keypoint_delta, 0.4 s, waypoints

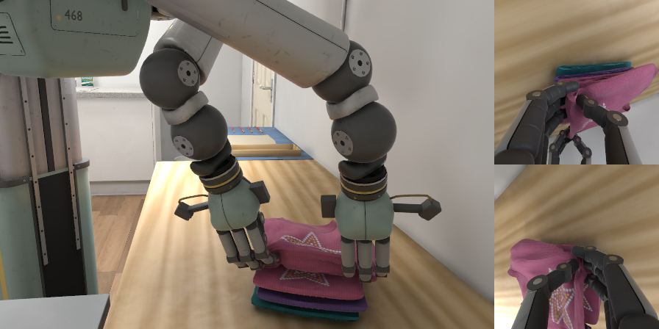R 188 302 529, 19 94 28, -18 31 -93, 1, tips 0 -5 143, 23 1 144, 0 14 148, -23 6 144. L 30 304 561, 39 89 22, 17 -31 93, 4, tips 0 7 143, 23 -5 144, 0 -15 147, -23 -8 145. Base. Camera 398, 1 27 96, 100 -3 0

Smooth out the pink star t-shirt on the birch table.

R500503498499502495500499504t500510495i500500500m500488495r500499500 L500503498499502496500499504t500489494i500501500m500510497r500504499 B500500500
